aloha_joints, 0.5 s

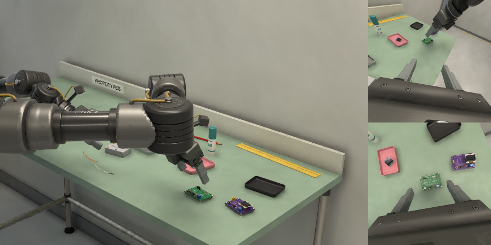R joints 96 60 -95 108 -75 -21 -31, 573 -433 78, 45 -10 -89, -23 -97 0, 84. L joints 68 9 -74 107 -41 -30 -94, 489 -179 129, 28 -84 -46, -95 -32 0, 64. Torso joints 637. Camera -545 -1227 763, 75 55 -37, 61 -80 3
[1.194, 0.162, -1.283, 1.867, -0.708, -0.528, -1.647, 0.58, 1.671, 1.047, -1.659, 1.881, -1.312, -0.367, -0.544, 0.76, 0.637]

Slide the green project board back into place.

[1.195, 0.161, -1.283, 1.865, -0.710, -0.527, -1.646, 0.58, 2.051, 1.050, -1.894, 2.032, -1.379, -0.185, -0.383, 0.76, 0.637]
